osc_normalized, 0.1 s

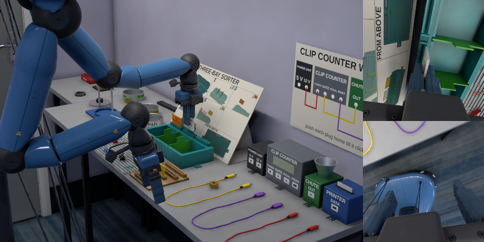R 303 -235 138, 21 0 -98, 0 -100 0, 94. L 616 302 110, 0 0 -100, -98 -19 1, 6. Base. Camera -109 -1547 851, 33 88 -35, 94 -35 0

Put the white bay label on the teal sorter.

[0.000, 0.000, 0.000, 0.000, 0.000, 0.000, -1.00, 0.002, 0.005, -0.007, 0.000, 0.000, 0.000, 0.99, 0.000, 0.000, 0.000]
